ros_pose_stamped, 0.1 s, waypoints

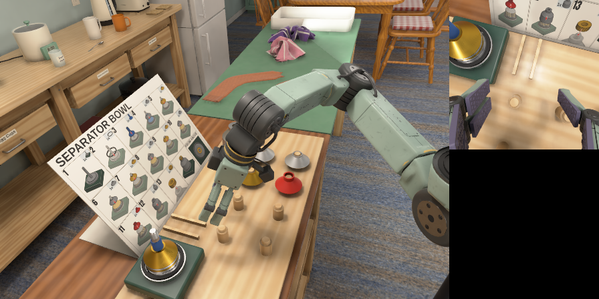R 686 102 123, 41 12 -90, 27 -96 0, 90. Base. Camera 418 532 648, 37 -70 -61, -91 -40 -9
pose: {position: {x: 0.6861, y: 0.1021, z: 0.1235}, orientation: {x: -0.966, y: -0.134, z: -0.217, w: 0.030}}
gripper: {position: 0.0898}
base: {forward: 0.0000, left: 0.0000, turn_left: 0.000}

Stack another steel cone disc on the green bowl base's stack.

pose: {position: {x: 0.6813, y: 0.0458, z: 0.1179}, orientation: {x: -0.975, y: -0.056, z: -0.215, w: 0.013}}
base: {forward: -0.0003, left: -0.0003, turn_left: 0.000}
